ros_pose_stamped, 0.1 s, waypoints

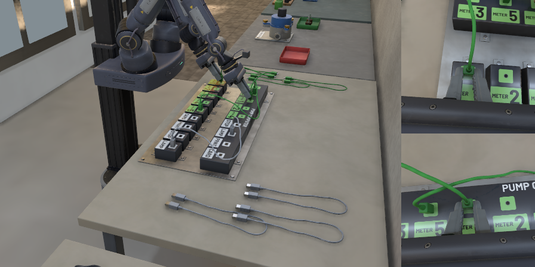R 579 -232 74, 59 0 -81, 0 -100 0, 15. L 416 -95 73, 59 0 -80, 0 -100 0, 15. Base. Camera 888 -1683 754, -29 81 -50, 94 33 0
right_pose: {position: {x: 0.5786, y: -0.2324, z: 0.0743}, orientation: {x: -0.951, y: 0.000, z: -0.309, w: 0.001}}
right_gripper: {position: 0.0149}
left_pose: {position: {x: 0.4162, y: -0.0950, z: 0.0735}, orientation: {x: -0.950, y: -0.002, z: -0.313, w: 0.000}}
left_gripper: {position: 0.0149}
base: {forward: 0.0000, left: 0.0000, turn_left: 0.000}

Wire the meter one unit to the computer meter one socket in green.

right_pose: {position: {x: 0.5784, y: -0.2320, z: 0.0639}, orientation: {x: -0.951, y: 0.000, z: -0.308, w: 0.000}}
right_gripper: {position: 0.0000}
left_pose: {position: {x: 0.4160, y: -0.0946, z: 0.0636}, orientation: {x: -0.950, y: -0.002, z: -0.312, w: 0.000}}
left_gripper: {position: 0.0000}
base: {forward: 0.0002, left: 0.0005, turn_left: 0.000}
